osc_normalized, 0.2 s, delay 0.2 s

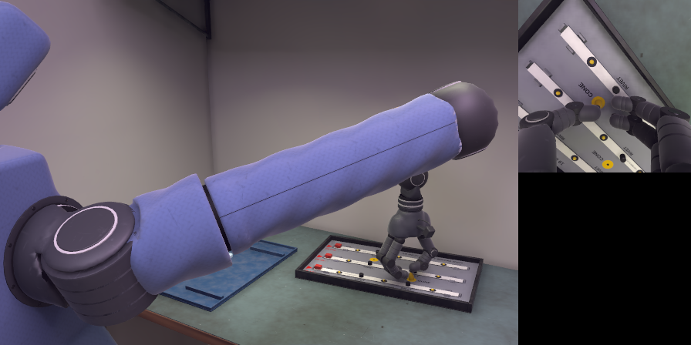R 839 -502 28, 0 0 -100, -70 72 0, 13, tips 0 -17 153, 15 19 160, -15 19 160. Base. Camera -411 -719 635, 86 44 -26, 44 -90 -3

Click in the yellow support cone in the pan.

[-0.046, 0.114, 0.114, 0.000, 0.000, 0.000, 0.66, 0.000, 0.001, 0.004, 0.000, 0.000, 0.000, 0.000, 0.000, 0.000, 0.000, 0.000, 0.000]
